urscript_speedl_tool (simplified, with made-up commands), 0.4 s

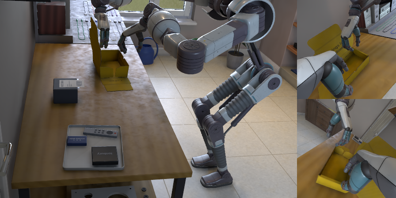R -187 753 2006, 1 100 -3, 16 -3 -99, 30, tips 21 33 154, 30 84 155, 6 83 155. L -24 730 1894, 8 99 11, 100 -7 -3, 53, tips 21 -21 153, 30 -94 155, 5 -95 155. Base. Camera 1633, 4 48 88, 100 -9 0

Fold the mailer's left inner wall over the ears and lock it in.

right: speedl(in_tool([0.020, 0.034, 0.004, 0.03, -0.02, 0.69]), a=5)
right: rq_move(182)
right: set_thumb([0.000, -0.003, 0.000])
right: set_index([0.000, 0.005, 0.000])
right: set_middle([0.000, 0.002, 0.000])
left: speedl(in_tool([-0.153, 0.060, -0.048, -0.25, -0.26, 0.48]), a=5)
left: rq_move(129)
left: set_thumb([0.001, 0.007, 0.000])
left: set_index([0.000, -0.007, 0.000])
left: set_middle([0.000, -0.008, 0.000])
set_base([0.000, 0.000, 0.000])
